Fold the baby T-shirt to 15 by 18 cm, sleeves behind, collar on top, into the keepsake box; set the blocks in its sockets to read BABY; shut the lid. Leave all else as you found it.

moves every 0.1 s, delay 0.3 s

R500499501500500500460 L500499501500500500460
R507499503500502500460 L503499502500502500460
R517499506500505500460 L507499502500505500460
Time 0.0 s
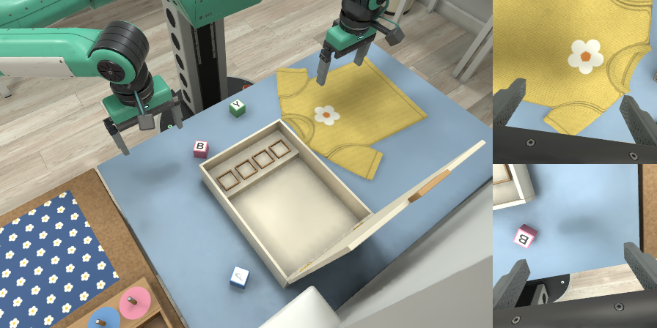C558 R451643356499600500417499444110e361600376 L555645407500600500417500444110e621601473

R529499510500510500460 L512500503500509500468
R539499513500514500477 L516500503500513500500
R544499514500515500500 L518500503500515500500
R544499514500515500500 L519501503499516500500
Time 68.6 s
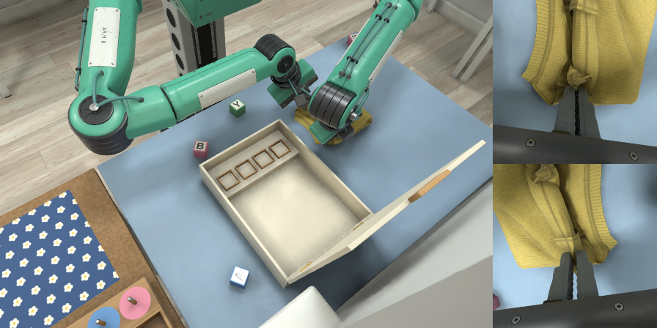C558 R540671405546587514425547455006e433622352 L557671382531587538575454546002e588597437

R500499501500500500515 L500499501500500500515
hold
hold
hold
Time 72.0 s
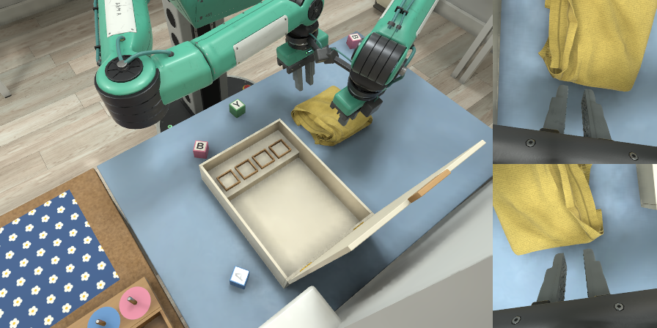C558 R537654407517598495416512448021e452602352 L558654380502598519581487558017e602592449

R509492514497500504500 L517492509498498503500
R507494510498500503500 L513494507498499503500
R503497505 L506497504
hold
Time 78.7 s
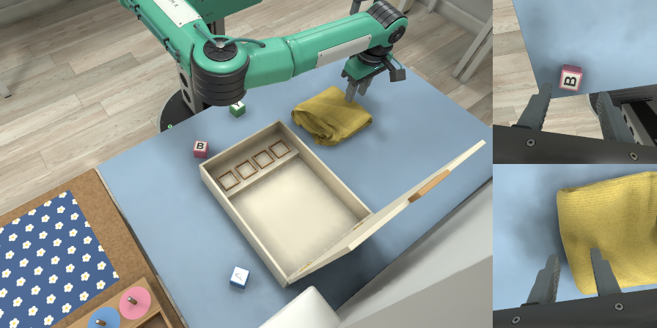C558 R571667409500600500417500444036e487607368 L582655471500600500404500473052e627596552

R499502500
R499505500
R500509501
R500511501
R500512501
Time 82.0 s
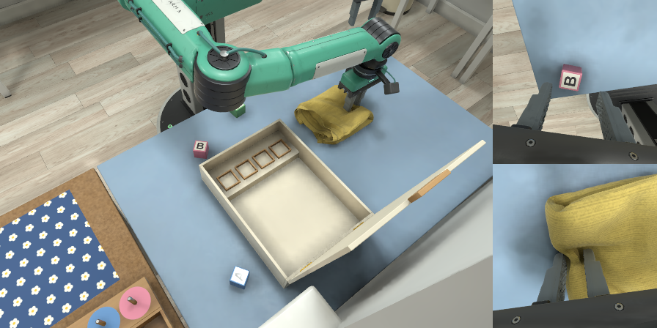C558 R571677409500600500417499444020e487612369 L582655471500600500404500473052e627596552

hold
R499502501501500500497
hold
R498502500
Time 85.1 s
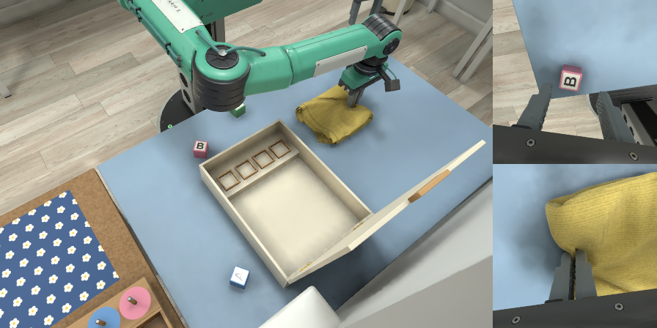C558 R571673409500600500417500444004e487611368 L582655471500600500404500473052e627596552

R496482497
R495482497
R494483497
R494482497
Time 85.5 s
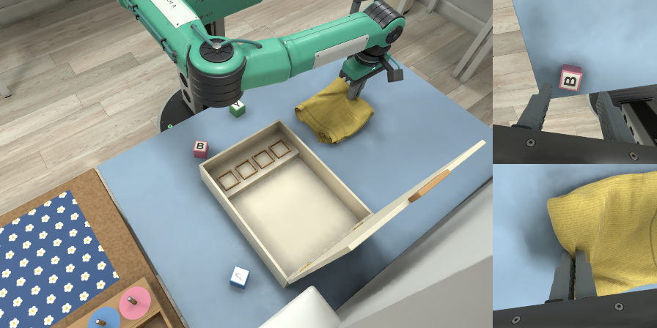C558 R569666408500600500417500444004e485606367 L582655471500600500404500473052e627596552

R493482496
R492484495
R492484495
R492483495
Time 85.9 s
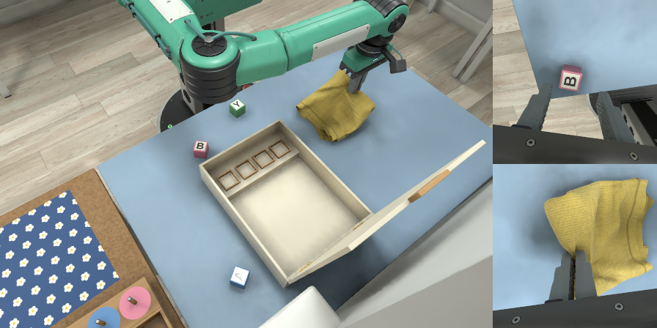C558 R567658406500600500417500444004e483602366 L582655471500600500404500473052e627596552

R492483495
R492483495
R493483495
R493484495500501500500
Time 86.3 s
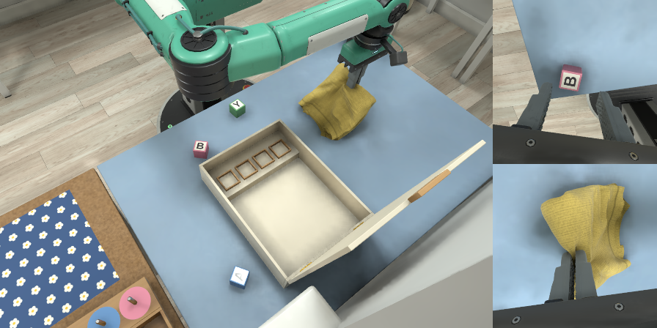C558 R564651404500600500417500444004e480599364 L582655471500600500404500473052e627596552

R493484495500503501500
R493484494500503500500
R494483494500503500500
R494483494500503500500
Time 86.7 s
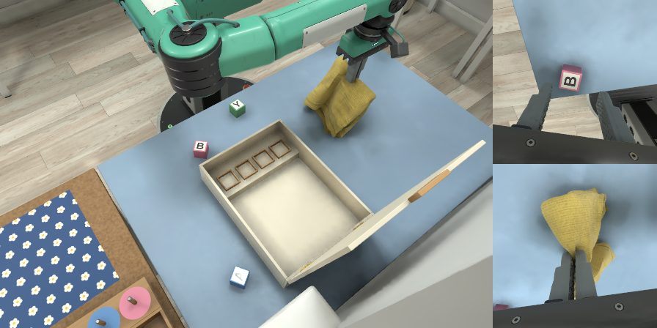C558 R562644401500600500416500445004e477595362 L582655471500600500404500473052e627596552

R494484493500504500500
R494485492500504500500
R494484492500503500500
R494483492500503500500
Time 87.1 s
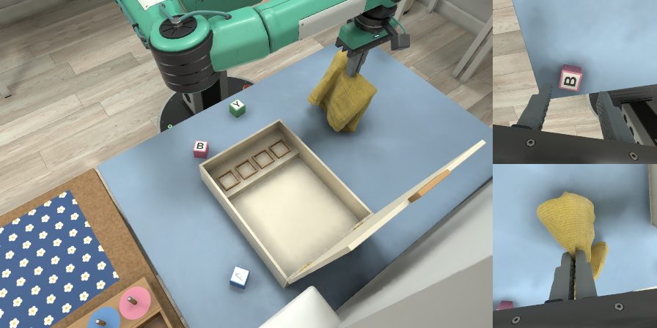C558 R560637398500600500414500449004e475591361 L582655471500600500404500473052e627596552

R494484492500503500500
R495487494500503500500
R496491496
R497495498500501500500
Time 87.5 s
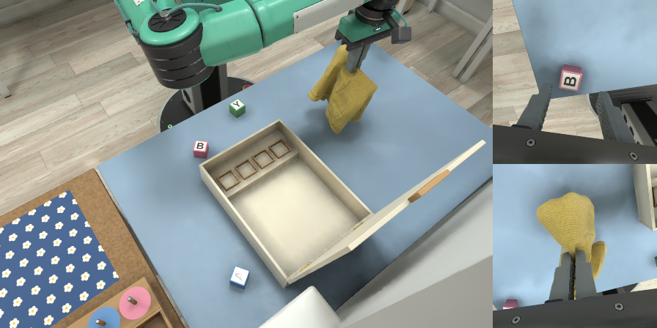C558 R557630395500600500411500454004e472588360 L582655471500600500404500473052e627596552

R498498499
hold
hold
hold
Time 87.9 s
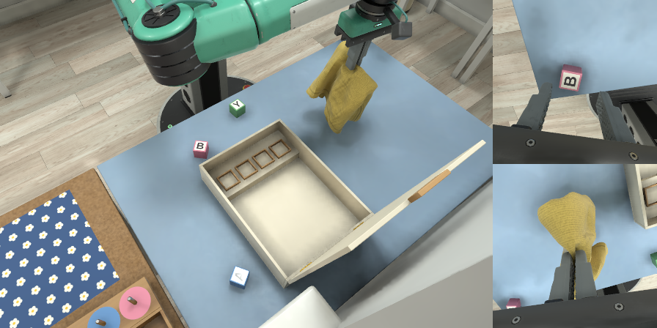C558 R556627393499600500410500456004e470586360 L582655471500600500404500473052e627596552

hold
hold
hold
hold
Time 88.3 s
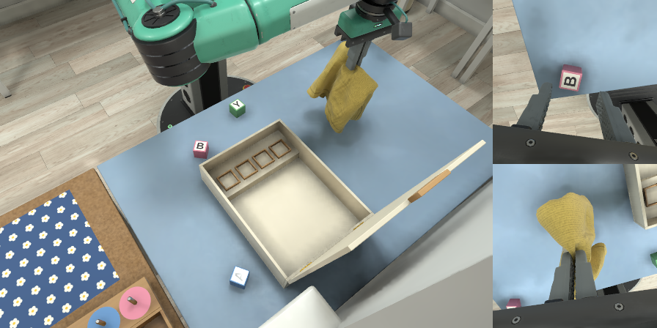C558 R556627393499600500410500456004e470586360 L582655471500600500404500473052e627596552

hold
hold
hold
hold
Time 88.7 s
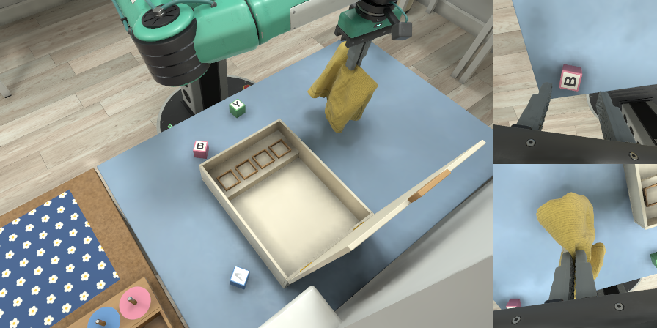C558 R556627393499600500410500456004e470586360 L582655471500600500404500473052e627596552

hold
hold
hold
hold
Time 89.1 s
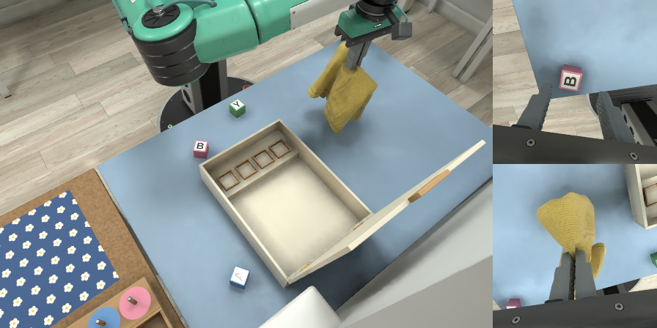C558 R556627393499600500410500456004e470586360 L582655471500600500404500473052e627596552

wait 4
R501499497500500499500
R503499493500499499500
R505499488501498498500
R506499485501498498500
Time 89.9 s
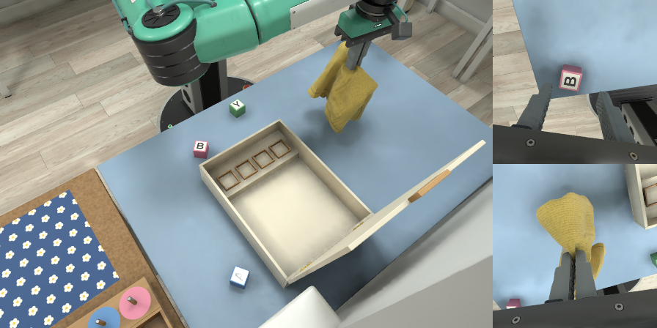C558 R557627393500600500410500456004e470586360 L582655471500600500404500473052e627596552

R506499483501498498500
R506499484501498498500
R505499484500498498500
R504499484500498497500
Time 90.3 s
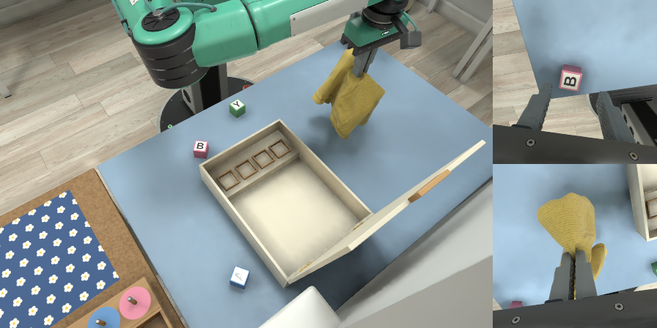C558 R559627387502600502412502453004e470587360 L582655471500600500404500473052e627596552

R503499484501498497500
R502499484501498498500
R501500484501498498500
R501500485501498498500
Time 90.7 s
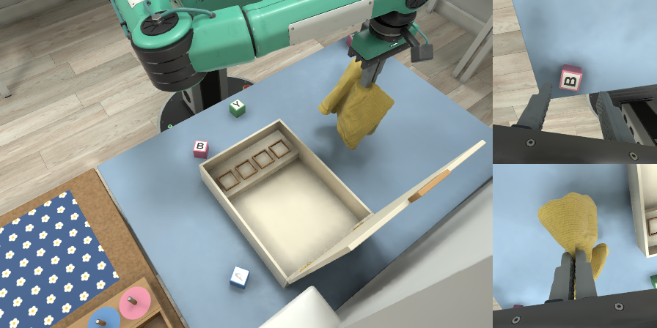C558 R562627379505600503413506451004e469588359 L582655471500600500404500473052e627596552

R500500485501498498500
R500500485501498497500
R500500483501498497500
R499501482502498497500
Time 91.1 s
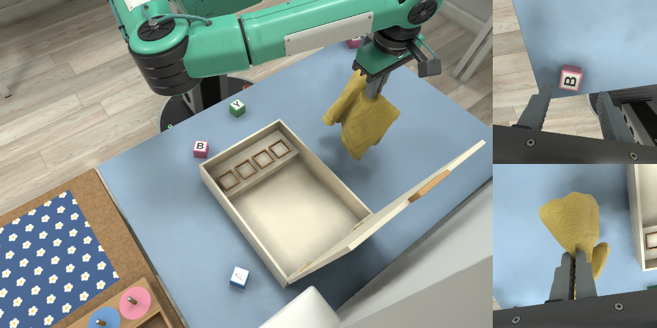C558 R563628372507600505415509448004e468590358 L582655471500600500404500473052e627596552

R497502482502498497500
R496502482501498497500
R495503483501498496500
R494503484502499496500
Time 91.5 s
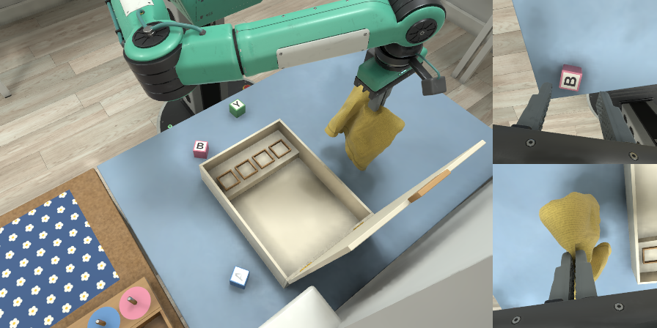C558 R564629365511599508417513445004e466592357 L582655471500600500404500473052e627596552

R492503486502499497500
R491504489502498497500
R490504491502498497500
R489504492503500496500
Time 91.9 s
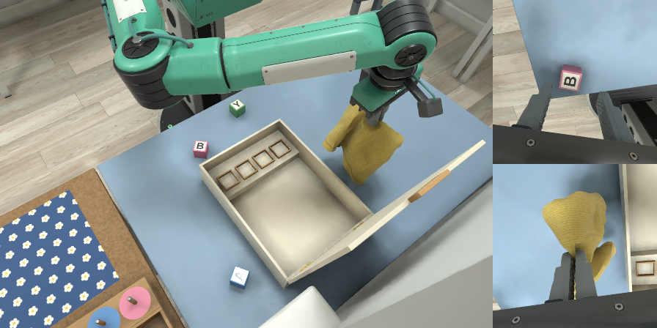C558 R562630357516598510419519444004e462594356 L582655471500600500404500473052e627596553

R488505493503500495500
R488506492503500496500
R488507492503500496500
R488507492503500495500
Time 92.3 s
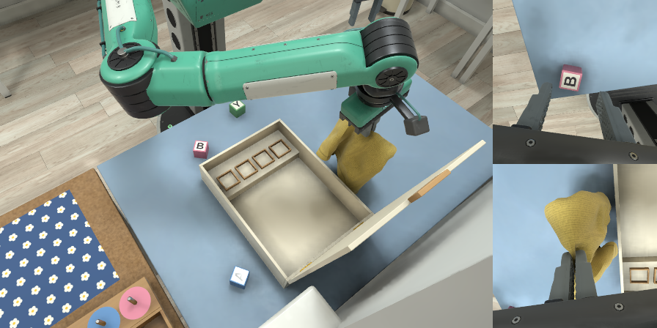C558 R558633353521597514421525443004e456598353 L582655471500600500404500473052e627596553

R487508492503500495500
R487508493503500496500
R487508492504500496500
R487508492504500496500
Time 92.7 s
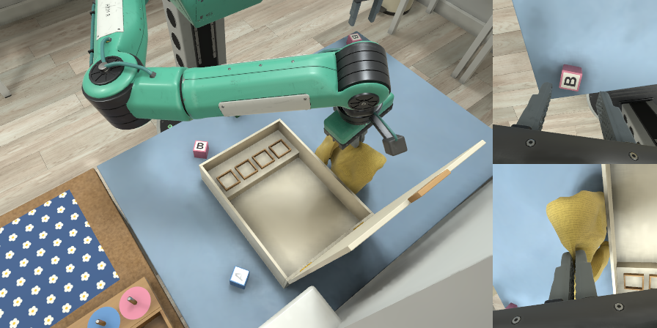C558 R553636349527595519423533445004e448602351 L582655471500600500404500473052e627596553

R487507492503500495500
R487507492502500495500
R487506492502500496500
R488506492503500497500
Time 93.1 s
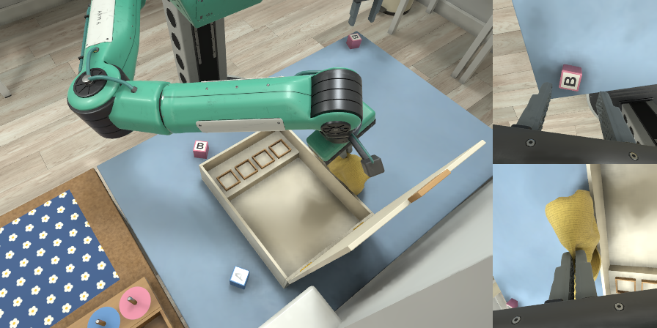C558 R548640346532592523426540447004e440607350 L582655471500600500404500473052e627596553

R488506492503500497500
R487507492502500497500
R487507492502500496500e487505500
R487506492502500496500
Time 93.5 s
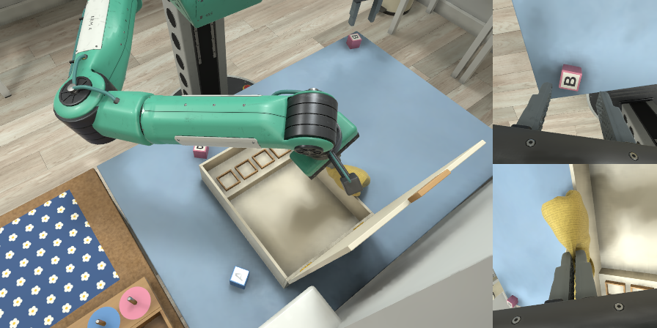C558 R543643342537589526428546448004e433611350 L582655471500600500404500473052e627596553

R487506492502500497500
R487506492503500497500
R487506492503500497500
R488506492502500496500
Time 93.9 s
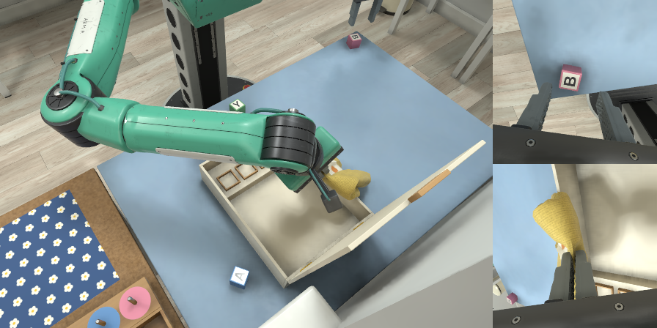C558 R537647338542586530430551450004e426614350 L582655471500600500404500473052e627596553

R490504494501500497500
R492503495501500498500
hold
hold
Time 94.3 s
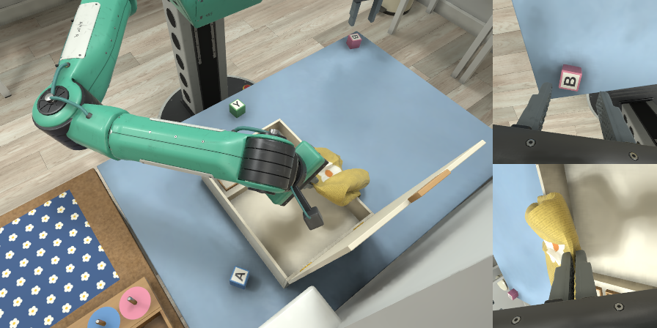C558 R532650334546582533433557452004e421617351 L582655471500600500404500473052e627596553

hold
hold
hold
hold
hold
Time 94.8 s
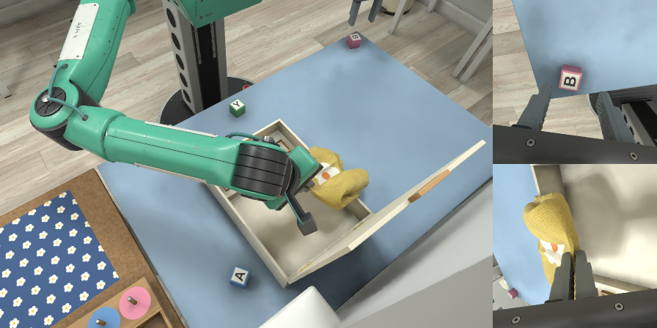C558 R531651333547582533434558452004e419618351 L582655471500600500404500473052e627596553

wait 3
R498499500
R497501499
R496502498
R494504497501500499500
R492505496
R491506496501500499500
R491506496501500499500
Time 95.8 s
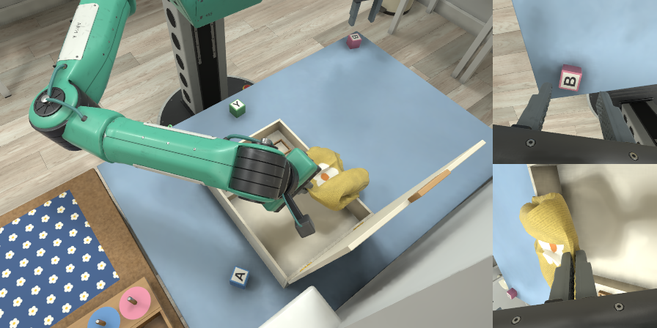C558 R530652333547582533434558452004e419619351 L582655471500600500404500473052e627596553

R492506495501500499500
R492505495501500499500
R491505495
R491506495
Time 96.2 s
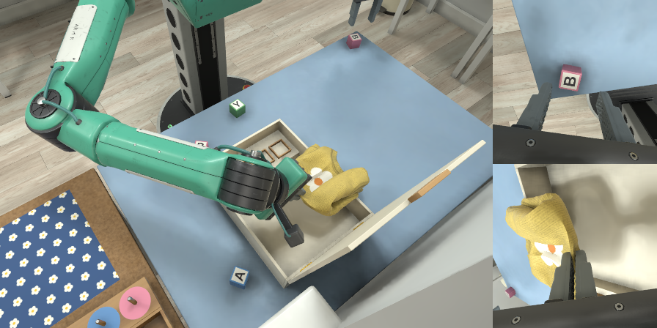C558 R526655330548580535435559453004e416620352 L582655471500600500404500473052e627596553

R491506495
R491505495
R491504495
R492504495
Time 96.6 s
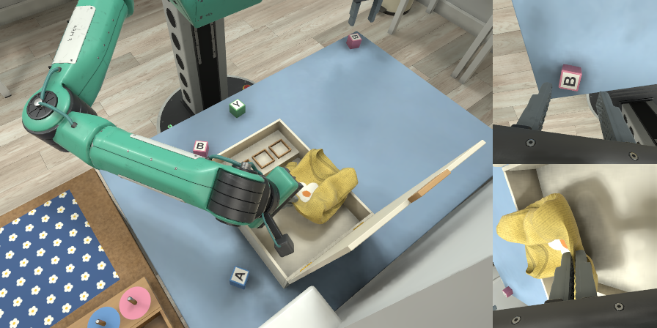C558 R523657328549580535435560454004e414622353 L582655471500600500404500473052e627596553

R493503496
R494502497
hold
hold
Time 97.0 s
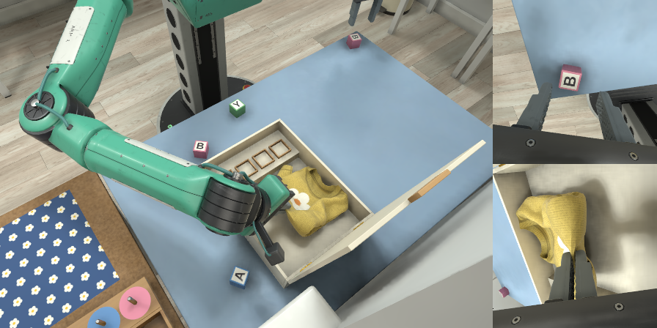C558 R519660325548580535435560454004e412623353 L582655471500600500404500473052e627596553

hold
hold
hold
R500499501
hold
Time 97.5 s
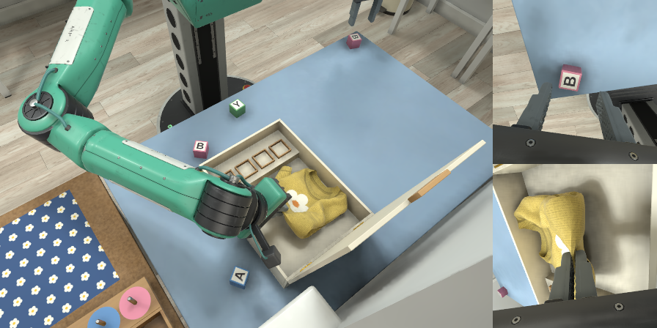C558 R518661325548580535435560454004e411623353 L582655471500600500404500473052e627596553

hold
R499499500500500499500
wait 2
R498500500
R496502499499500501500
R494503497498500502500
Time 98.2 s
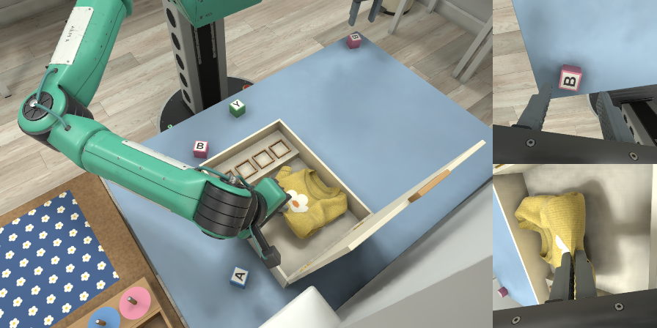C558 R518661325549580535435560454004e411623353 L582655471500600500404500473052e627596553

R493503496498500503500
R492505496498500503500
R493506496498499503500
R493506497497499503500
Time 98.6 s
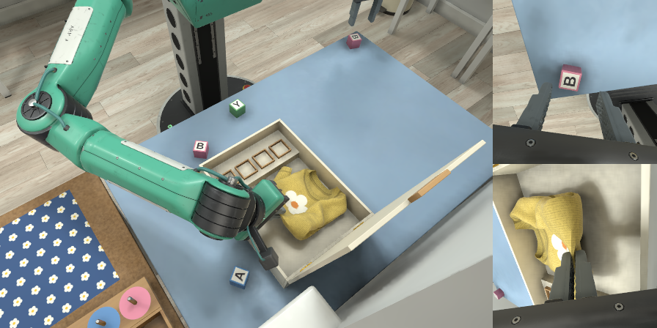C558 R516662323547581534434558452004e411623353 L582655471500600500404500473052e627596553

R494505497497500503500
R493506497496500505500
R492507497495500506500
R494508498495500507500
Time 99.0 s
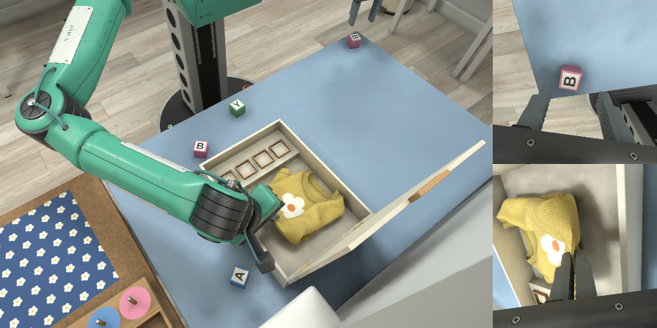C558 R513665322543585531431553450004e410622353 L582655471500600500404500473052e627596553

R495508499495500507500
R497508500495500506500
R498508500496500506500
R498507500497500505500
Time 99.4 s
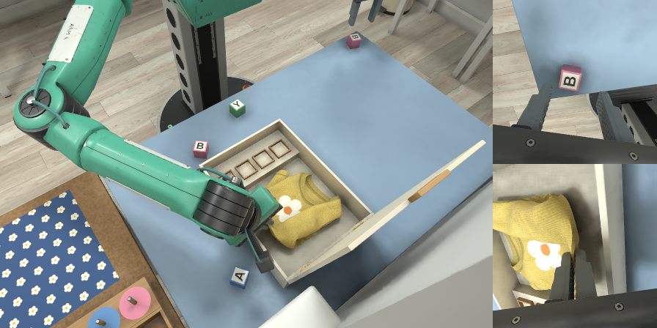C558 R511668320535590525427543447004e410621353 L582655471500600500404500473052e627596553

R498505500497500503500
R499502500
hold
hold
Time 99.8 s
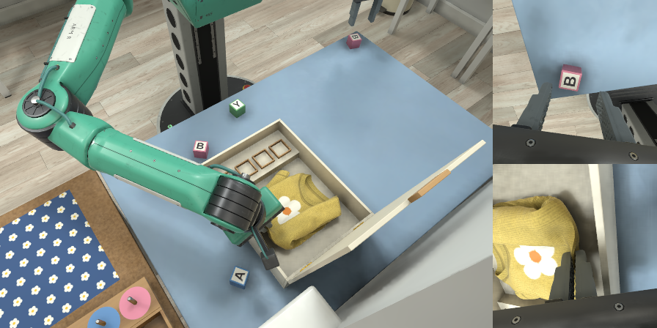C558 R510672320527594520424534444004e412621353 L582655471500600500404500473052e627596553

hold
hold
R499499501500500500510
hold
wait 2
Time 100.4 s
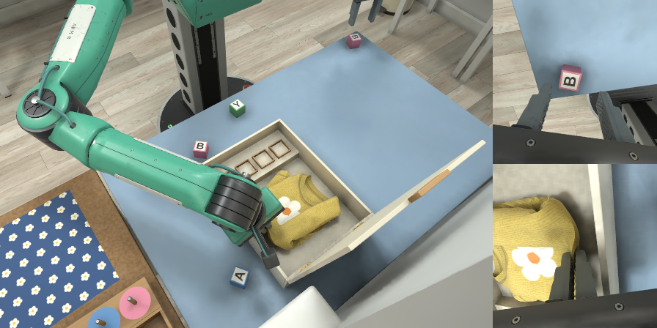C558 R510673320527594519424533444006e412621353 L582655471500600500404500473052e627596553

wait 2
R498495500500500501500
R497491499
R496486499499501502500
R496483499498501503500
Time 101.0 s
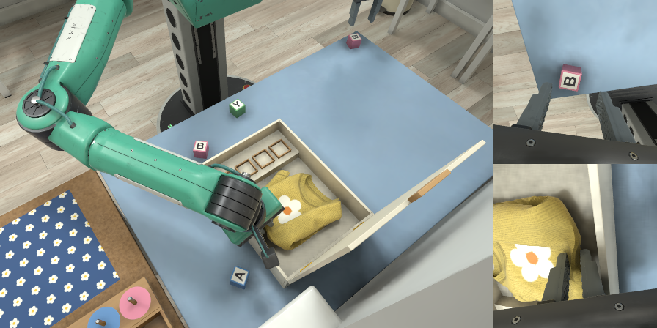C558 R510672320527594519424533444014e412621353 L582655471500600500404500473052e627596553

R497481499497500504500e503487498
R497481501496500505500e505485497
R498481503496500506500
R498481504495500507500
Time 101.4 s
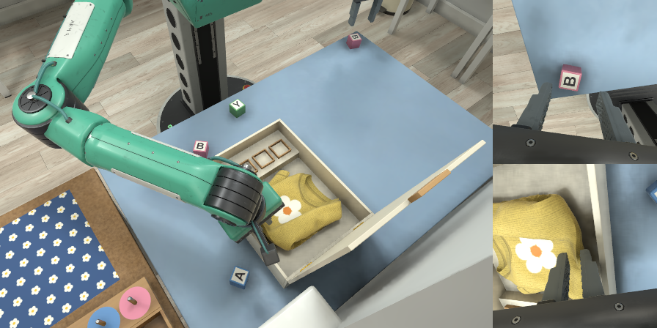C558 R509666319523596517422529444014e412618352 L582655471500600500404500473052e627596553

R498483505495502507500
R499485507497505506500
R499487508498508504500
R499488508499510503500
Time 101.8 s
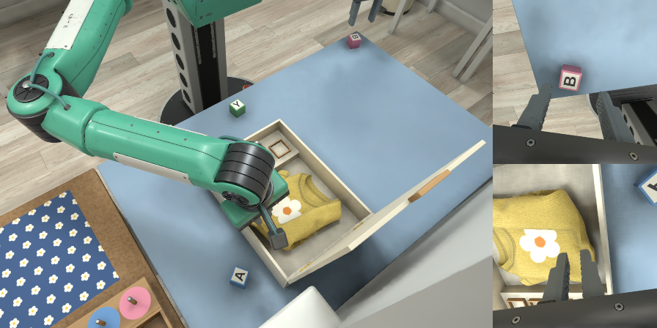C558 R508658320514599510420517443014e414612351 L582655471500600500404500473052e627596553

R499489510499512503500
R500489511499512503500
R500490512499512503500
R500491514499512503500
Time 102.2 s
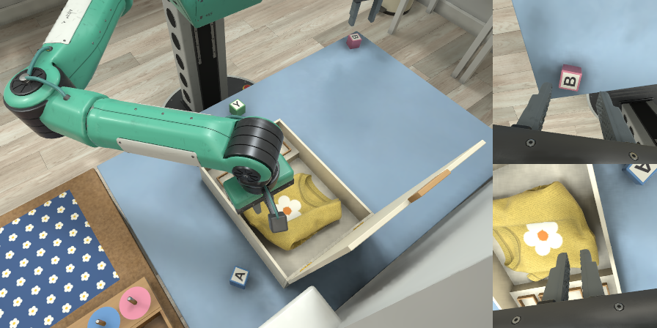C558 R508653323509599506412510454014e415608351 L582655471500600500404500473052e627596553

R500492515499512503500
R500493516499512503500
R500494516500512503500
R500495517500511503500
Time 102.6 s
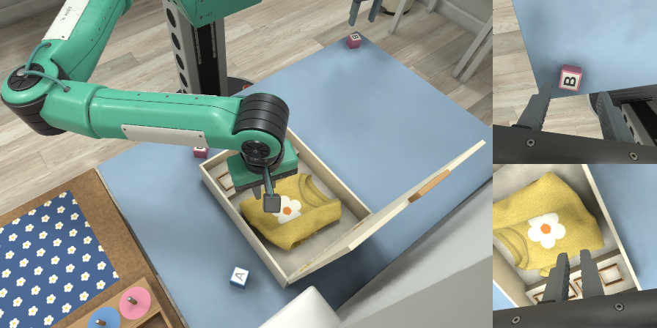C558 R508649328505600502404505471014e415606351 L582655471500600500404500473052e627596553

R499497515499509502500
R499498511499507502500
R499499506
hold
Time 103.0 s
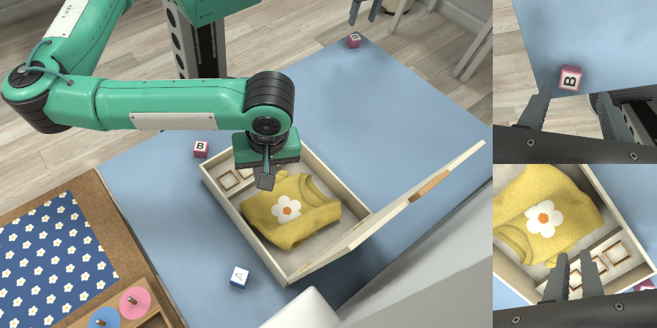C558 R508647335501600500401501488014e416604350 L582655471500600500404500473052e627596553

hold
R499499500
hold
hold
R499500500500499499494 L495496493500503500493
